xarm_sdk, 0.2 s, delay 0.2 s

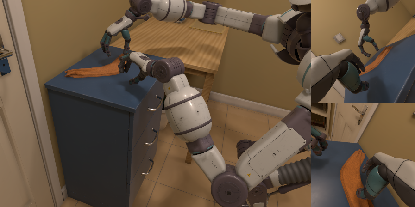R 897 -179 292, 0 0 -100, 87 49 0, 61, tips 21 17 153, 30 98 155, 6 99 155. L 790 8 275, 51 -25 -82, -63 54 -56, 38, tips 22 -29 153, 30 -87 154, 6 -88 154. Base. Camera 587 892 759, 7 -82 -56, -98 -15 10
right.set_servo_cartesian([897.2, -178.8, 292.2, -179.7, 0.1, 119.5])
right.set_gripper_position(433)
right.move_thumb(20.8, 17.5, 153.1)
right.move_index(29.8, 98.4, 154.6)
right.move_middle(5.8, 98.7, 154.5)
left.set_servo_cartesian([790.5, 8.3, 275.0, -145.8, 6.9, -126.2])
left.set_gripper_position(275)
left.move_thumb(21.7, -28.5, 153.3)
left.move_index(29.8, -86.9, 154.1)
left.move_middle(5.6, -87.8, 154.3)
base.move(0.0, 0.0, 0.0)

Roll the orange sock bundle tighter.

right.set_servo_cartesian([912.8, -114.2, 278.8, -179.7, -0.2, 133.1])
right.set_gripper_position(487)
right.move_thumb(21.8, 13.6, 153.1)
right.move_index(29.8, 102.1, 154.6)
right.move_middle(5.8, 102.4, 154.5)
left.set_servo_cartesian([701.9, 21.8, 269.3, -138.7, 1.3, -117.3])
left.set_gripper_position(257)
left.move_thumb(21.7, -29.6, 153.3)
left.move_index(30.6, -86.5, 154.4)
left.move_middle(5.6, -87.2, 154.3)
